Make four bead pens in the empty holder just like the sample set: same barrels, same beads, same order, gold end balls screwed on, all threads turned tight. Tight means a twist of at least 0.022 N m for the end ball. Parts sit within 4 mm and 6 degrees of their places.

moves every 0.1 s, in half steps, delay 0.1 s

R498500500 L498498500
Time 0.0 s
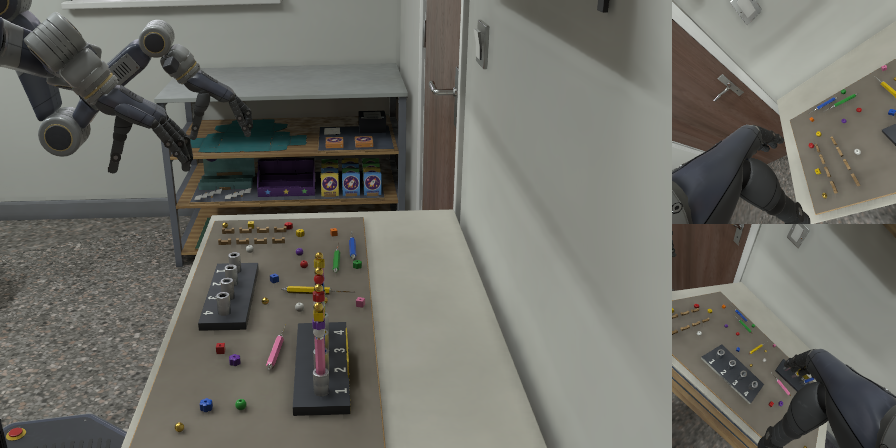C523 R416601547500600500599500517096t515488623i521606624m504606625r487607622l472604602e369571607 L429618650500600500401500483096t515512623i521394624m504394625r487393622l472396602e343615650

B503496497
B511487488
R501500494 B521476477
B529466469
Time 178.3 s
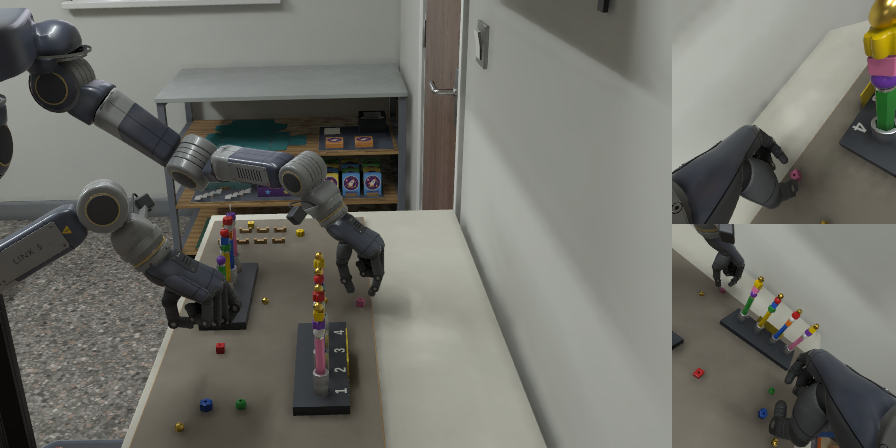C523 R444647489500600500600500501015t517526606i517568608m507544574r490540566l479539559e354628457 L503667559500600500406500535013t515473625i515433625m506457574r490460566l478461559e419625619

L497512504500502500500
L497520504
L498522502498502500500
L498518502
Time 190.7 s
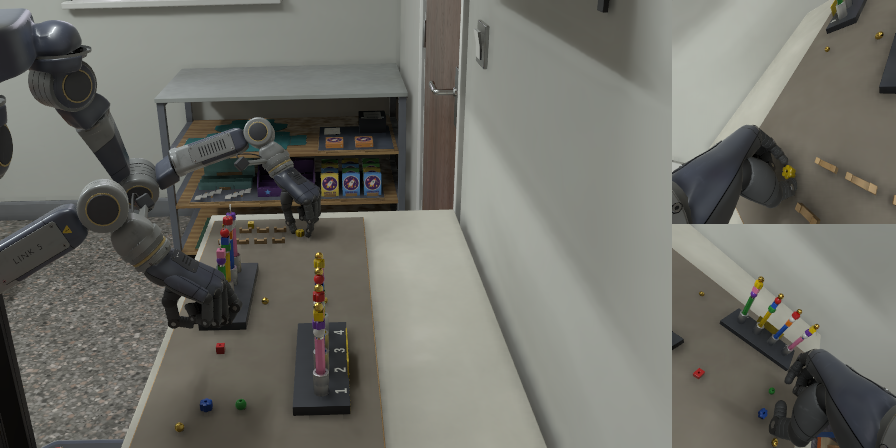C523 R444647490500600500600500501015t517526606i517568608m507544574r490540566l479539559e354628457 L471673641500600500417500555010t515470624i515434626m506457574r490459566l479461559e379647652

Lt500496500i501509499
Lt500495500i501509499
Lt500497499i501505499
Lt501493498i502509497m500500498r500500498l500499499
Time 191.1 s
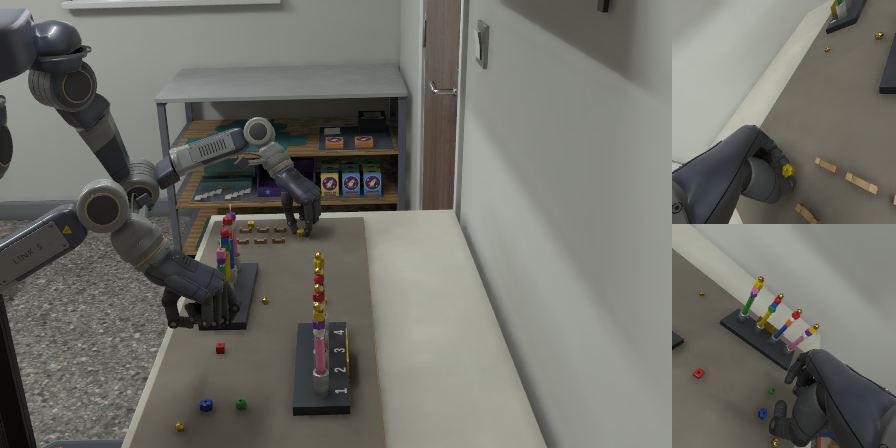C523 R444647490500600500600500501015t517526606i517568608m507544574r490540566l479539559e354628457 L471673641500600500417500556005t515467625i515438627m506457574r490459566l479461559e379647652

Lt501493497i502510496m500500497r500500497l501500497
Lt501491498i502511497
L496496501m500500497r500500497l501499497
L496490497i501510498m500500497r500500497l501499498
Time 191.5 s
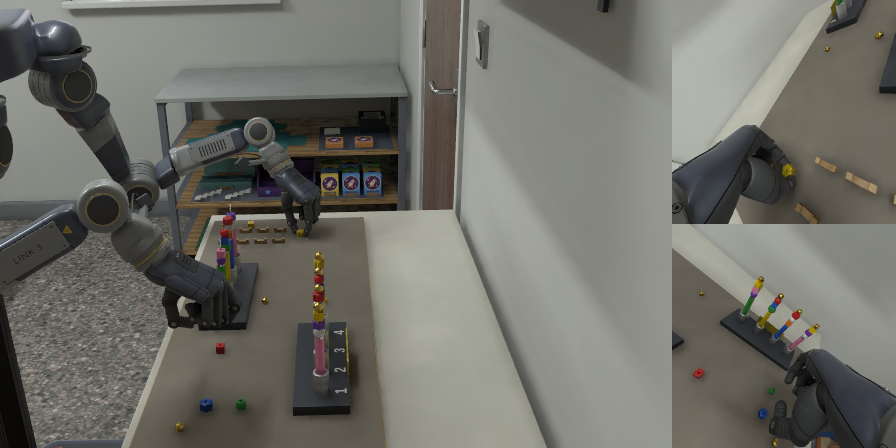C523 R444647490500600500600500501015t517526606i517568608m507544574r490540566l479539559e354628457 L471673641500600500417500556004t515467624i516439626m506457571r490459563l479461557e379647652

L494478487500502500500m500500497l500500498
L491468474500504500500m500500497r500500497l500500498
L485458452500506500500
L478452433500510500500m500500497r500499498l500499498e506496501
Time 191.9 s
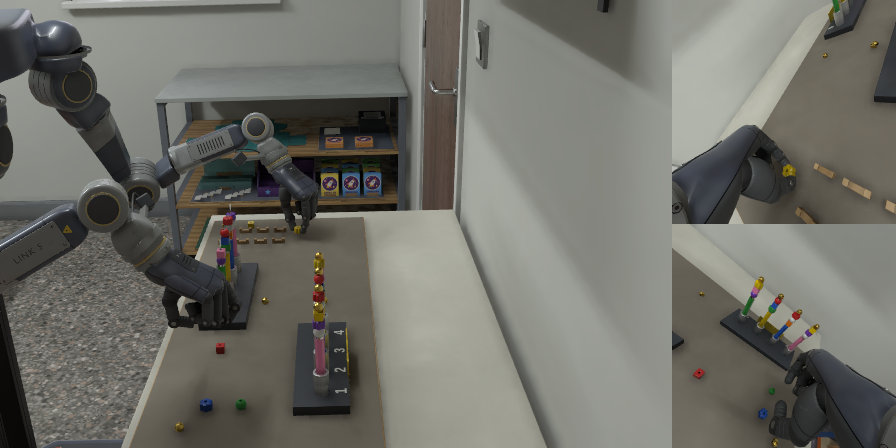C523 R444647490500600500600500501015t517526606i517568608m507544574r490540566l479539559e354628457 L470668637500600500418500557004t515467625i516440626m506456568r490459560l479460554e380647652

L472450420500512500500
L472450413500512500500
L471452407498514500500m500499499r500499499l500499499
L470452409498514500500
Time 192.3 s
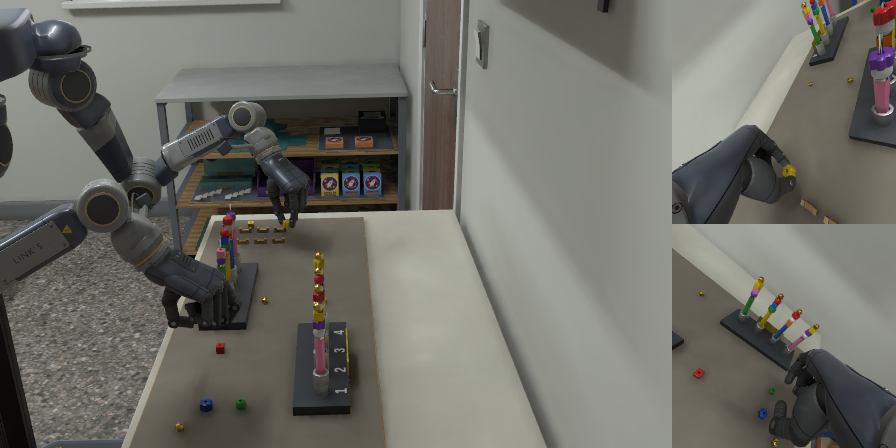C523 R444647490500600500600500501015t517526606i517568608m507544574r490540566l479539559e354628457 L464657618500600501423500564004t515467625i516440626m506456565r490459558l478459552e383646650

L470452409500512500500
L470452409500512502500
L470450409500514502500
L470450409498514500500e553474490
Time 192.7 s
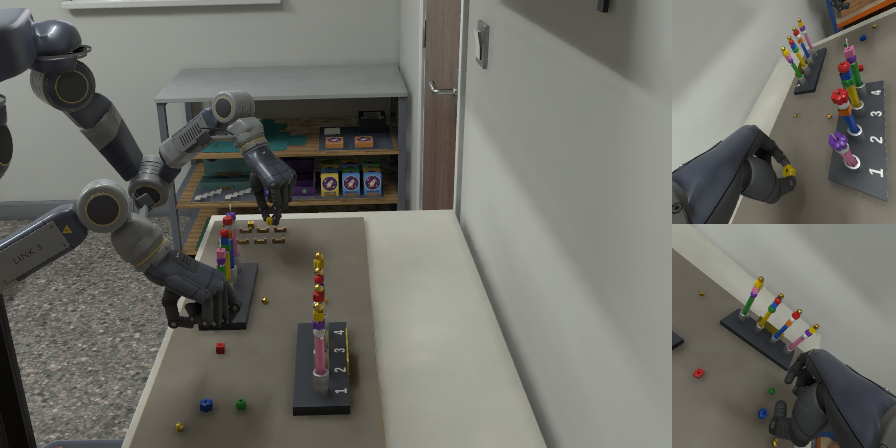C523 R444647490500600500600500501015t517526606i517568608m507544574r490540566l479539559e354628457 L457646598500600501430499572005t515467625i516440626m506455565r490458557l478459552e392643648

L470452409498514500500e556472486
L470454409498512500500e557470476
L469458407500512500500
L467464404500514500500
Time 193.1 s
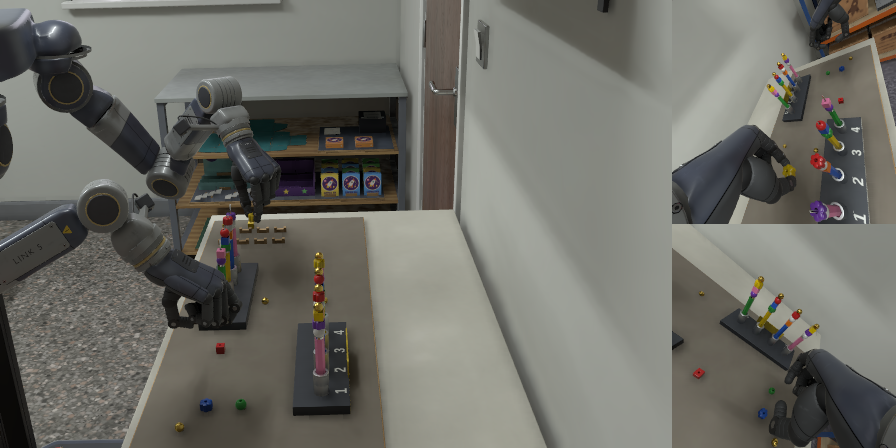C523 R444647490500600500600500501015t517526606i517568608m507544574r490540566l479539559e354628457 L451636577500600500438500578005t515467625i516440626m506455565r490458557l478459552e405636643

L469470405498514500500
L469476407498514500500
L472484420500512500500
L477492437500508500500
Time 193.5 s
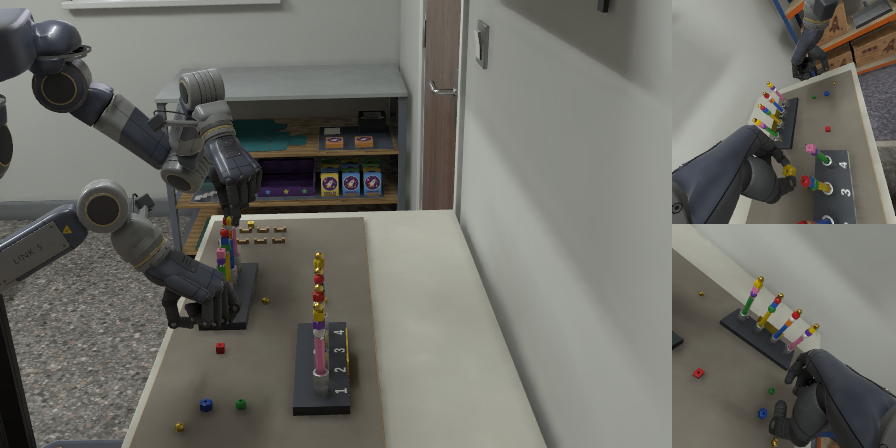C523 R444647489500600500600500501015t517526606i517568608m507544574r490540566l479539559e354628457 L444630556500600501447500585005t515467625i516440626m506455565r490458557l478459552e414630631

L485498461498506500500
L491500482
L497502495
hold
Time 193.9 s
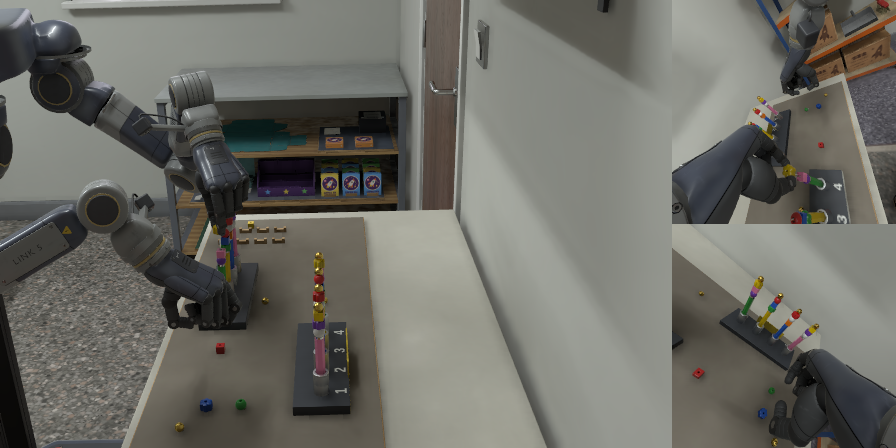C523 R444647489500600500600500501015t517526606i517568608m507544574r490540566l479539559e354628457 L442630548500600500450500586005t515467625i516440626m506455565r490458557l478459552e416629628

hold
hold
hold
Lt502491497i501509497
L497498504
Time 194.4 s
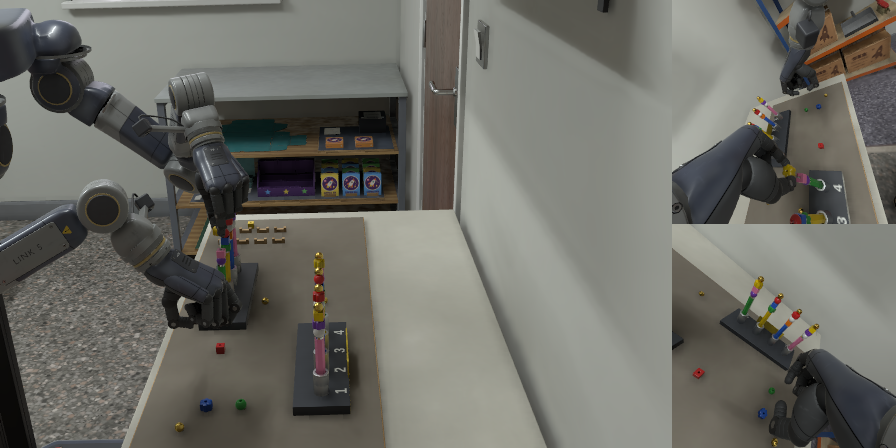C523 R444647489500600500600500501015t517526606i517568608m507544574r490540566l479539559e354628457 L442630548500600500450500586005t515467625i515440626m506455565r490458557l478459552e415629628

hold
L497498504
hold
hold
L500500502
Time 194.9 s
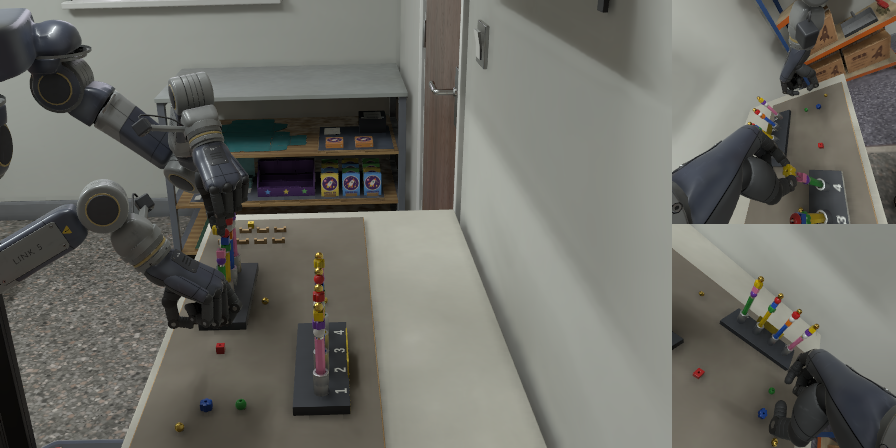C523 R444647489500600500600500501015t517526606i517568608m507544574r490540566l479539559e354628457 L442630548500600500450500586005t516467625i515440626m506455565r490458557l478459552e415629628

L502502502
L501508504
L501512504
L499512504
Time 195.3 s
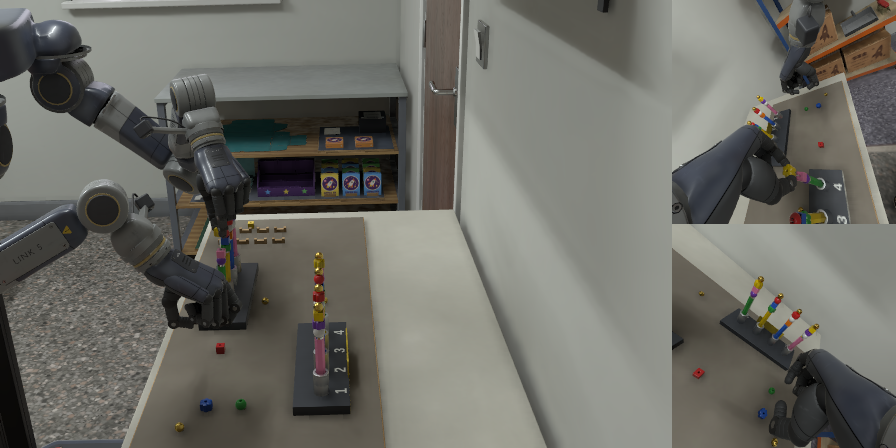C523 R444647489500600500600500501015t517526606i517568608m507544574r490540566l479539559e354628457 L442632549500600500450500586005t516467625i515440626m506455565r490458557l478459552e414630628

L497514504
L498518502
L496520501
L496518501e492508509
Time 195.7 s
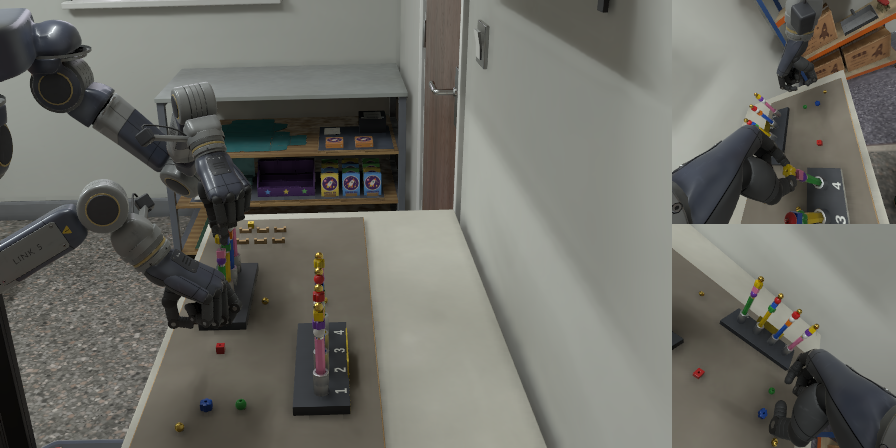C523 R444647489500600500600500501015t517526606i517568608m507544574r490540566l479539559e354628457 L442636549500600500450500586005t516467625i515440626m506455565r490458557l478459552e412633629

L496512501
L495506503
hold
hold
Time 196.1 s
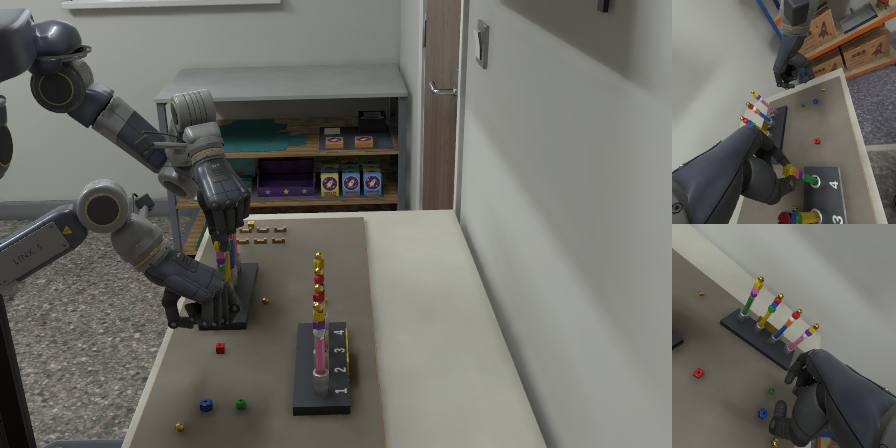C523 R444647489500600500600500501015t517526606i517568608m507544574r490540566l479539559e354628457 L442638549500600500450500586005t516467625i515440626m506455565r490458557l478459552e411634630

hold
Lt500495499i501504499
Lt499500500i500501500
Lt500502500i500499500
Lt500503500i499497500
Lt501504500i500496500
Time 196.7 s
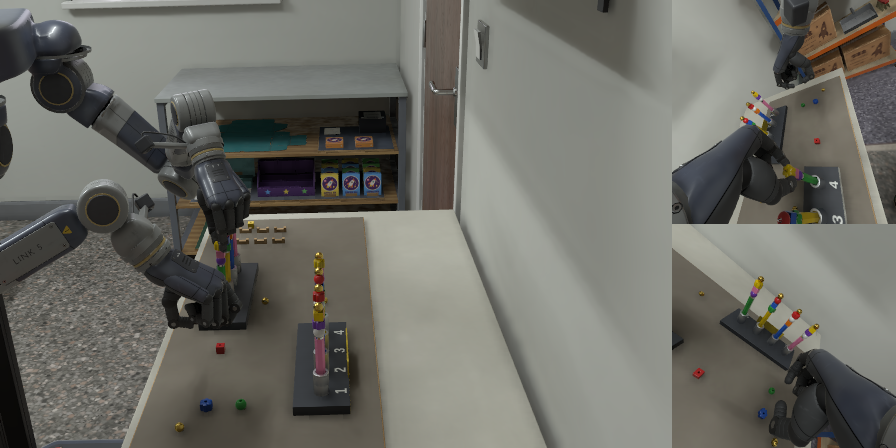C523 R444647489500600500600500501015t517526606i517568608m507544574r490540566l479539559e354628457 L442638549500600500450500586007t515469625i515439626m506455565r490458557l478459552e411634630

Lt500505500i499493500m500500502r500500502l500500501
Lt500503499i500495499r500500503l501502503
Li500498499m500502505r500501503l501503504
Lt499500500m500502505
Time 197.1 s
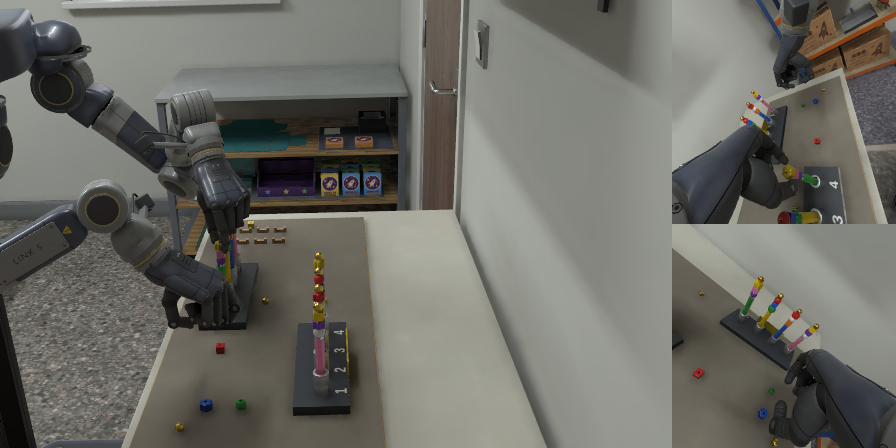C523 R444647489500600500600500501015t517526606i517568608m507544574r490540566l479539559e354628457 L442638549500600500450500586015t516474624i515433626m506456567r490458560l479460554e411634630

Lm500500503r500500502l500501503
Lm500500502r500500502
Lm500500502
L500494502m500500502r500500502l501500502
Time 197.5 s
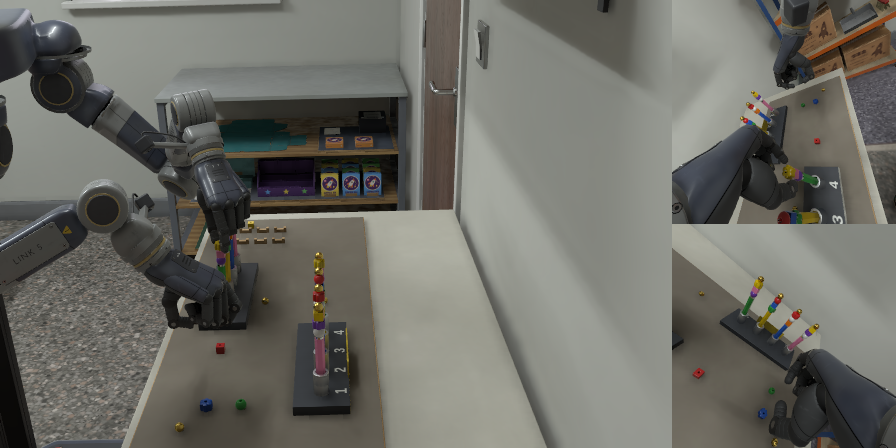C523 R444647489500600500600500501015t517526606i517568608m507544574r490540566l479539559e354628457 L442638549500600500450500586014t515474625i515433625m506457571r490459563l479462557e411634630

L500486502m500500502r500500502
L498480512500498500500m500500502
L497476526500494500500m500499502r500500502l500499501
L497474546500486500500r500501501
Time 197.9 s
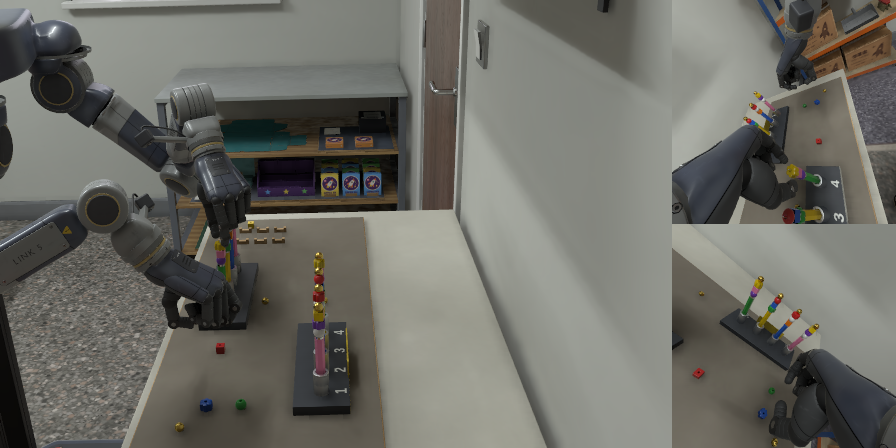C523 R444647489500600500600500501015t517526606i517568608m507544574r490540566l479539559e354628457 L442634551500600500448500585014t515474625i515433625m507457573r490459565l479462559e413632631

L497478569500480500500
L498488587500476500500r500501501
L498496599500472500500
L497500605500470500500
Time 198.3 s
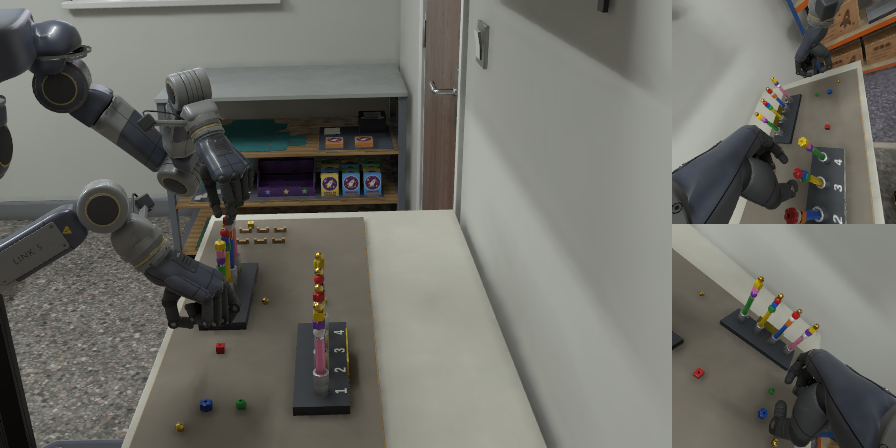C523 R444647490500600500600500501015t517526606i517568608m507544574r490540566l479539559e354628457 L442631569500600500433501574014t515474625i515433625m507456574r490460566l479461559e407636639

L498504608502470500500e451522546
L498510608502470502500e445524543
L497518605500470500500e435528533
L497528601502472500500
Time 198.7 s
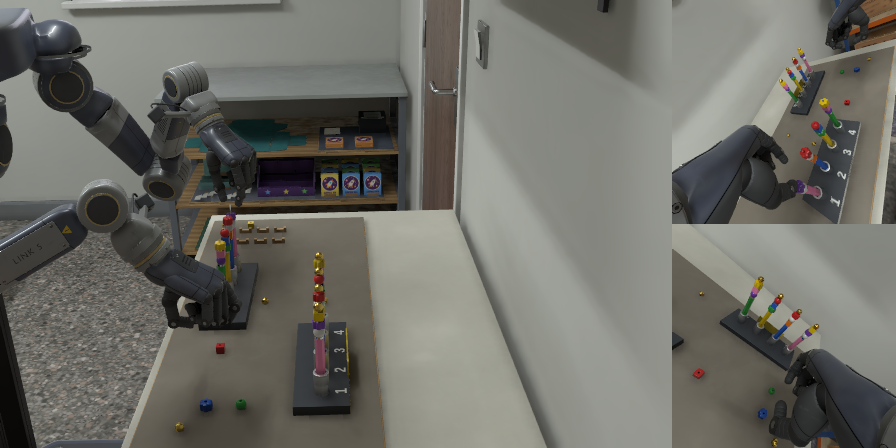C523 R444647490500600500600500501015t517526606i517568608m507544574r490540566l479539559e354628457 L442633592500600499418501557014t515474625i515433625m507456574r490460566l479461559e393642648

L498536597502472500500
L498542595502472500500
L498546595502474500500
L496548595500474500500
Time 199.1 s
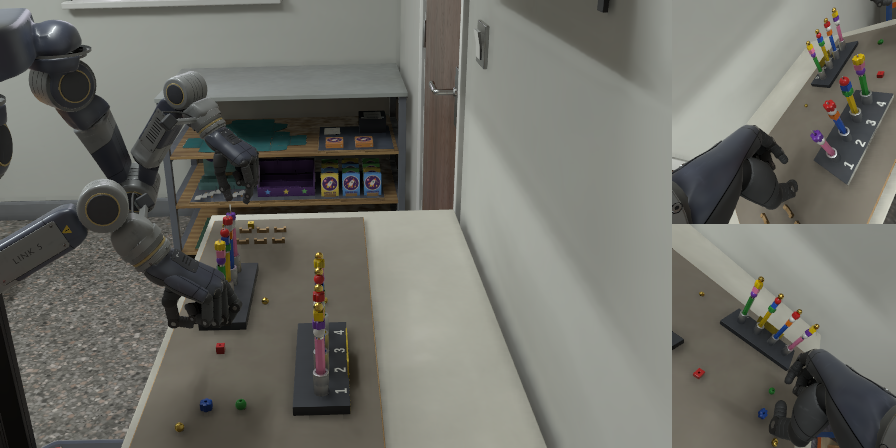C523 R444647490500600500600500501015t517526606i517568608m507544574r490540566l479539559e354628457 L442642614500600500408500538014t515474625i515433625m507456574r490460566l479461559e375651647

L496550595500472500500
L499550593502472500500
L499548593502474500500
L497548593502474500500
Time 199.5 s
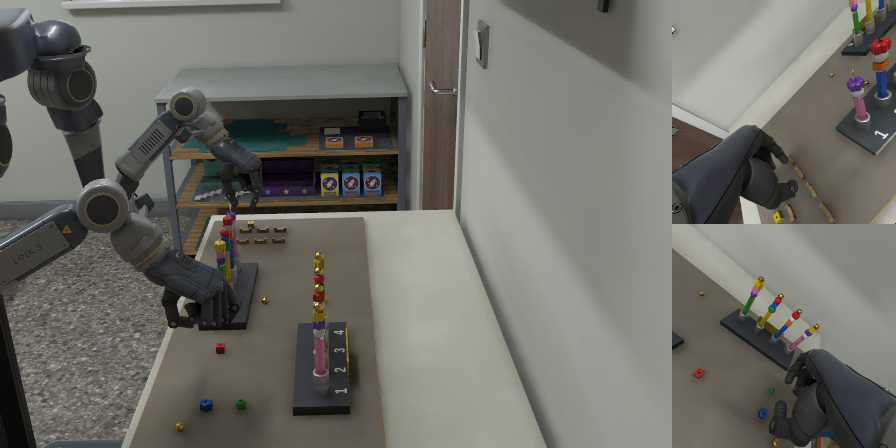C523 R444647490500600500600500501015t517526606i517568608m507544574r490540566l479539559e354628457 L442653635500600499402500518014t515474625i515433625m507456574r490460566l479461559e362655637

L497550591502474500500
L498546577500478500500
L497542560500482498500
L499532540502488498500
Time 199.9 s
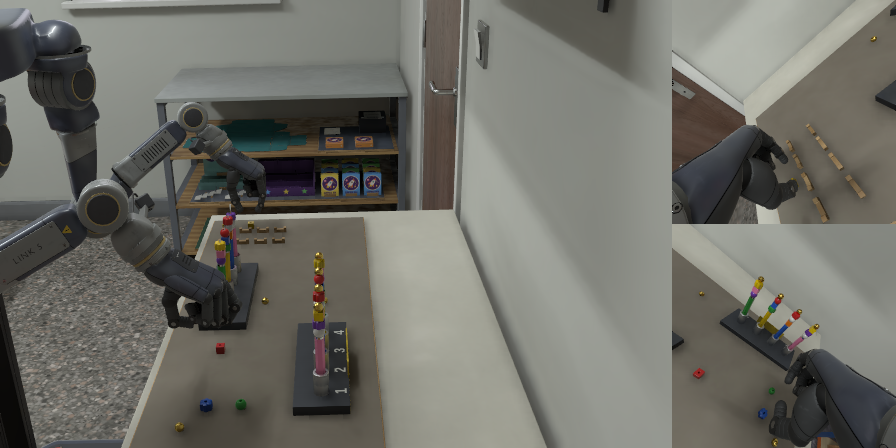C523 R444647490500600500600500501015t517526606i517568608m507544574r490540566l479539559e354628457 L442664652500600499400500501014t515474625i515433625m507456574r490460566l479461559e358657631

L498522520502494500500
L499512508
hold
L498500502
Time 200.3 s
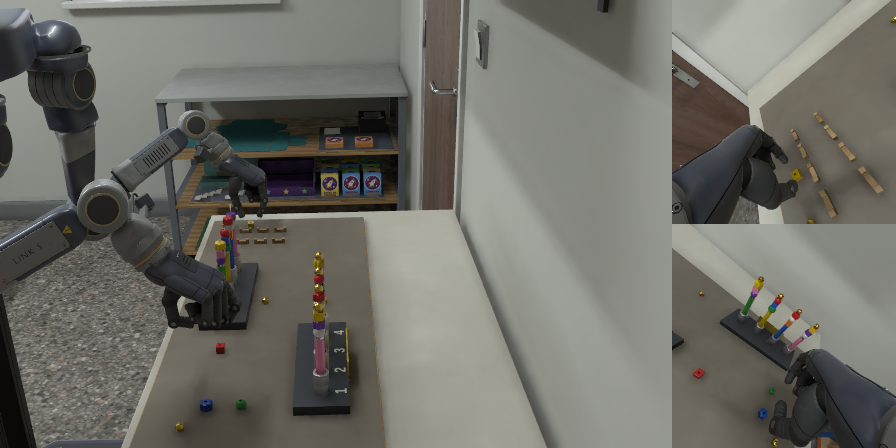C523 R444647490500600500600500501015t517526606i517568608m507544574r490540566l479539559e354628457 L442667655500600500400500499014t515474625i515433625m507456574r490460566l479461559e357657629

L498500500
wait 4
L500500500
hold
L498498500
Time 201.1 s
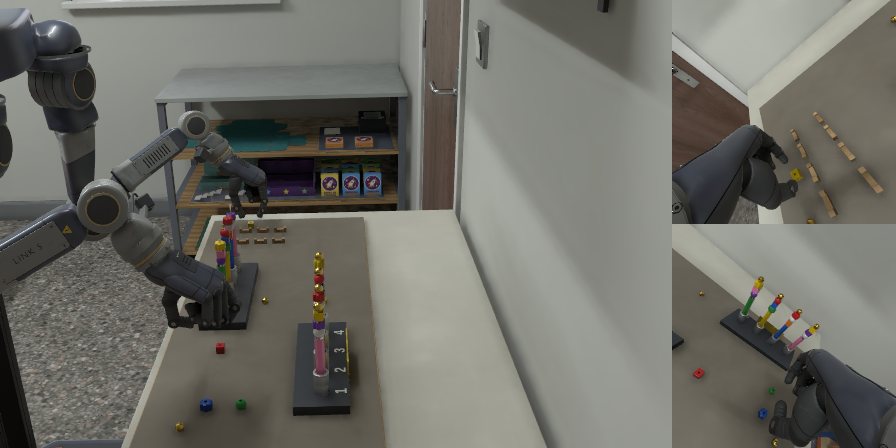C523 R444647490500600500600500501015t517526606i517568608m507544574r490540566l479539559e354628457 L442667654500600500400500499014t515474625i515433625m507456574r490460566l479461559e357657629

hold
L498500500
L498506500
L498512502
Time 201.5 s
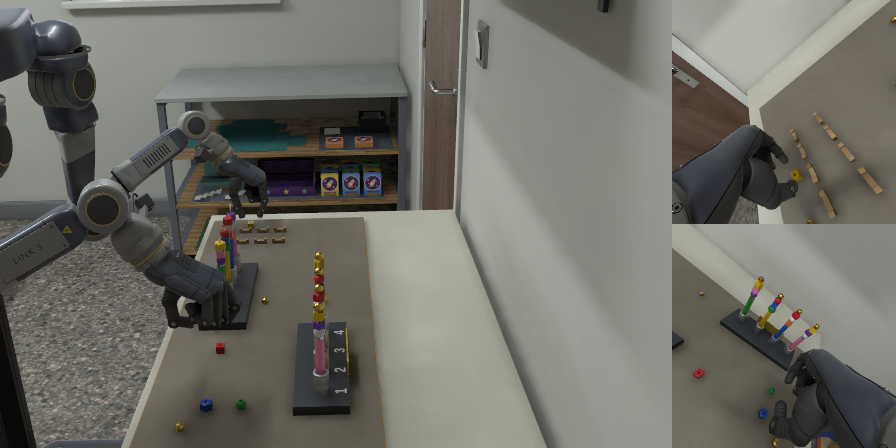C523 R444647490500600500600500501015t517526606i517568608m507544574r490540566l479539559e354628457 L442668654500600500400500499014t515474625i515433625m507456574r490460566l479461559e357657629

L498520502500498500500
L498524502
L496520499
L498512500
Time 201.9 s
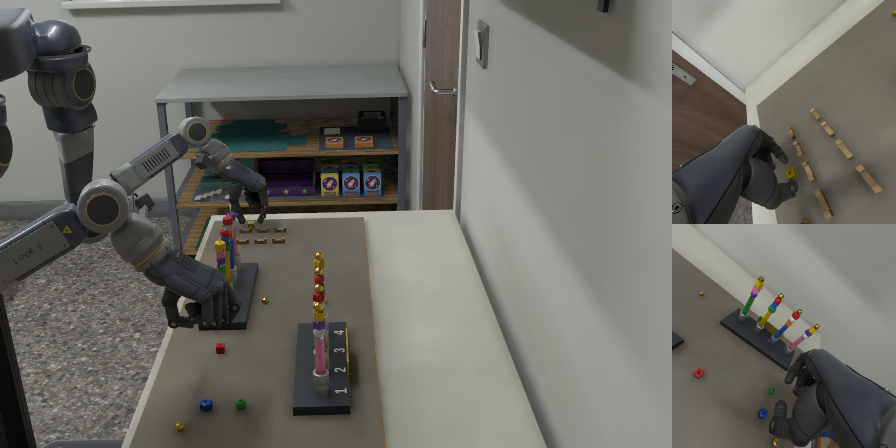C523 R444647490500600500600500501015t517526606i517568608m507544574r490540566l479539559e354628457 L442672654500600500400500498014t515474625i515433625m507456574r490460566l479461559e356657625

L498506500
hold
hold
Lt500495500i500504500
Lt500494500i500505500
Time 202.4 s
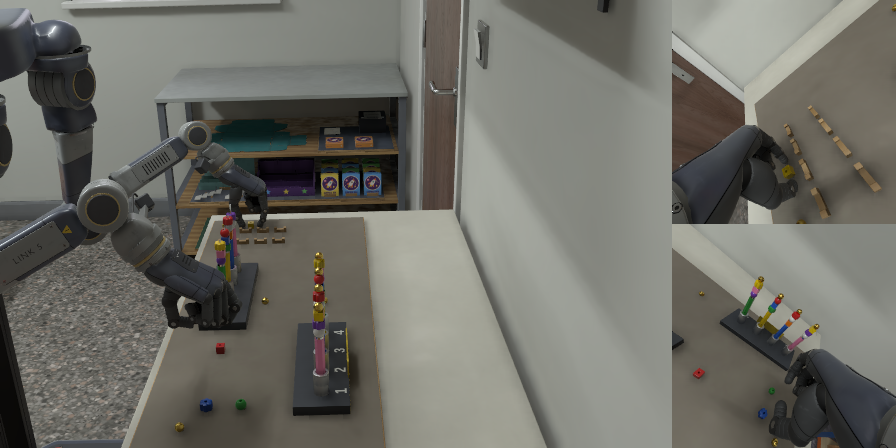C523 R444647490500600500600500501015t517526606i517568608m507544574r490540566l479539559e354628457 L442673654500600500400500498014t515473625i515433625m507456574r490460566l479461559e355657625

Li500505500
Lt500495500i500506500
Lt500495500i500505500
Lt500495500i501506500
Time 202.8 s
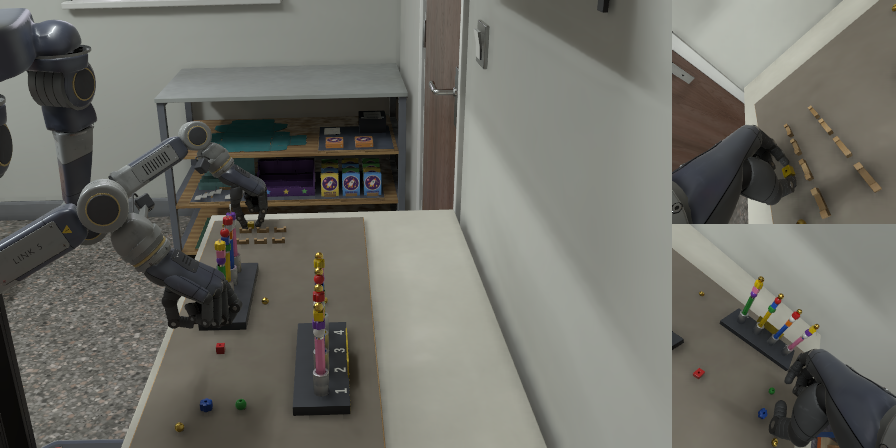C523 R444647490500600500600500501015t517526606i517568608m507544574r490540566l479539559e354628457 L442673654500600500400500498005t515467625i515439626m507456574r490460566l479461559e355657625

Lt500499499i500503499
Lt501495498i501507498m500500499r500500499l500500499
Lt501492497i501508497m500500497r500500497l500500497
L500494502
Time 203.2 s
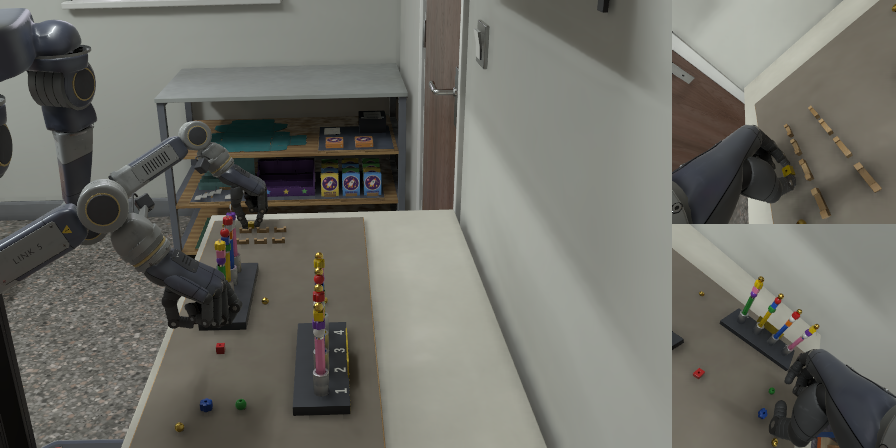C523 R444647490500600500600500501015t517526606i517568608m507544574r490540566l479539559e354628457 L442673654500600500400500498003t515466624i516441626m507456574r490460566l479461559e355657625

L498488500m500500497r500500497
L498478491500506500500m500500497r500500497l501499498
L499470484500512500500m500500497l501499498
L499464471500520500500m500500497r500500497l500499498
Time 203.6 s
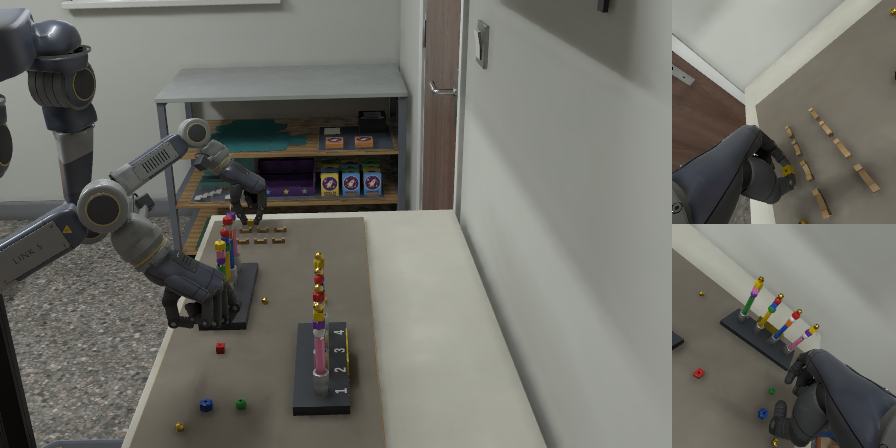C523 R444647490500600500600500501015t517526606i517568608m507544574r490540566l479539559e354628457 L442670653500600500400500501002t515466624i516441625m507456570r491460562l479460556e356657627

L499464461498528500500
L499464453498534500500m500500497r500499498l500500498e509496536
L497464449500536500500e513494541
L497466449500538500500
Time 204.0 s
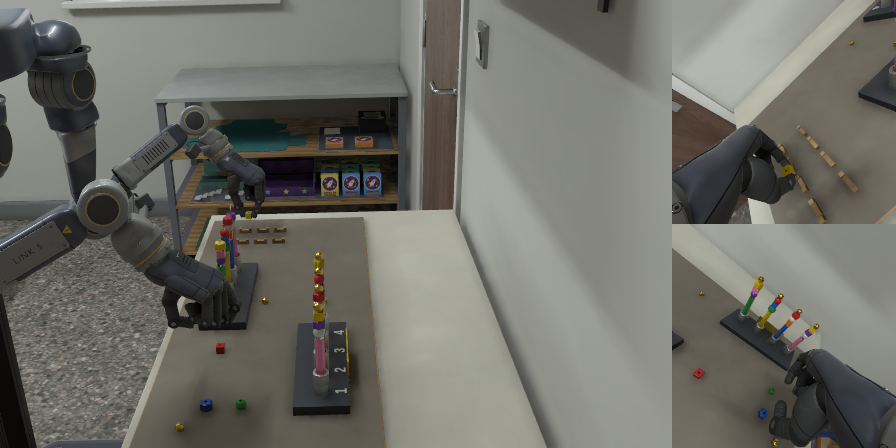C523 R444647490500600500600500501015t517526606i517568608m507544574r490540566l479539559e354628457 L442662644500600500403500523002t515466624i516441625m507456567r491459559l479460554e359656635

L499466449498538500500m500500498r499499499l500499499
L499464449498538500500
L497464449500536500500
L497466449500536500500
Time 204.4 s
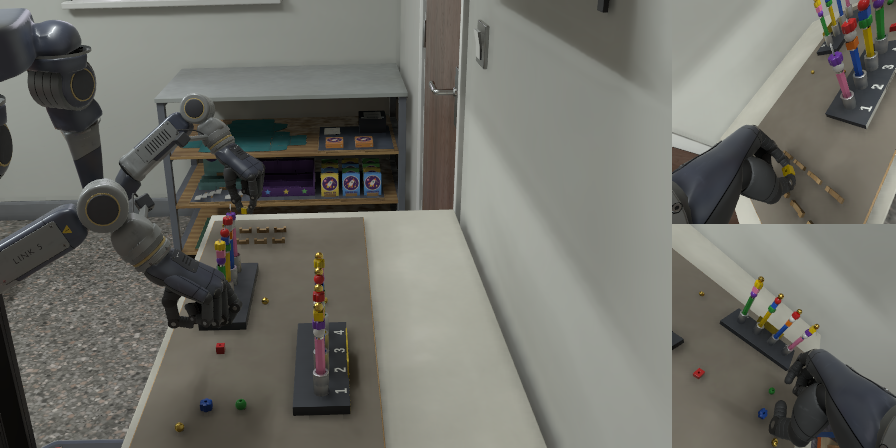C523 R444647490500600500600500501015t517526606i517568608m507544574r490540566l479539559e354628457 L442654632500600500413500550002t515466624i516441625m507456565r490458558l479459552e365653643

L499466449498538500500
L499464449498538500500
L499464449500536500500
L497466449500536500500
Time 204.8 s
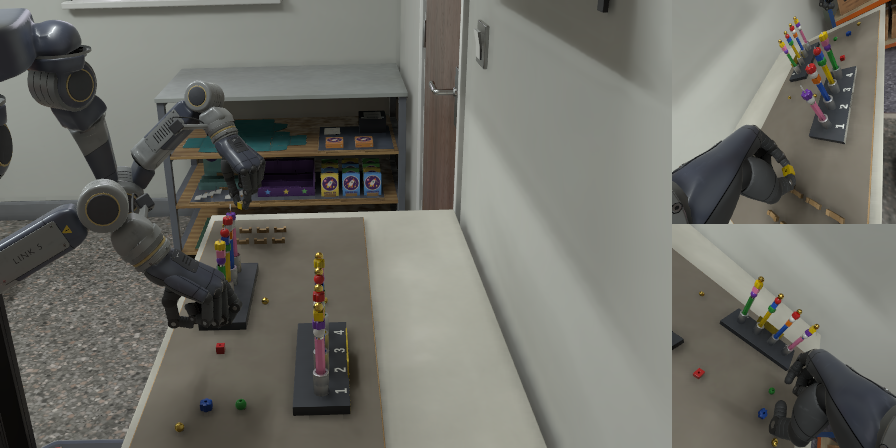C523 R444647490500600500600500501015t517526606i517568608m507544574r490540566l479539559e354628457 L442646620500600501431500573002t515466624i516441625m507456564r490458558l478459552e375649651

L497466449498536500500
L499464449498538500500
L500464447498538500500e557458531
L500466447500536500500e555450535
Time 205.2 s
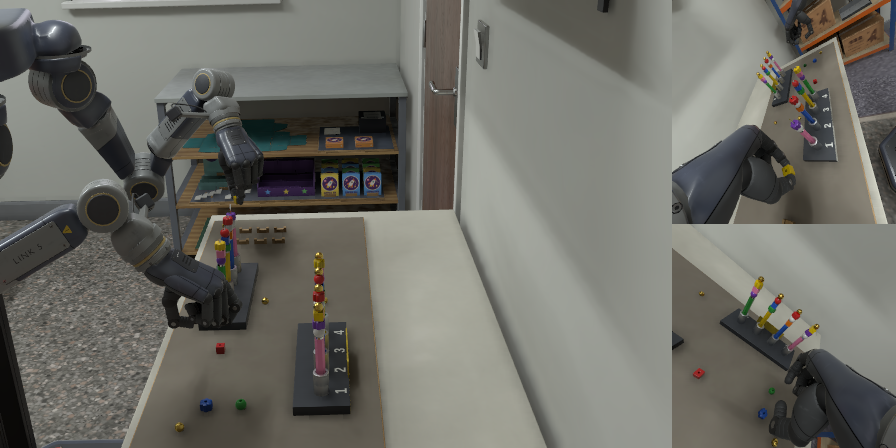C523 R444647490500600500600500501015t517526606i517568608m507544574r490540566l479539559e354628457 L442639608500600500455500589002t515466624i516441625m507456564r490458558l478459552e387641657

L497466449500536500500e556446529
L497466449498538500500e556448519
L499470451498536500500e555456502
L498480457498530502500e545470490
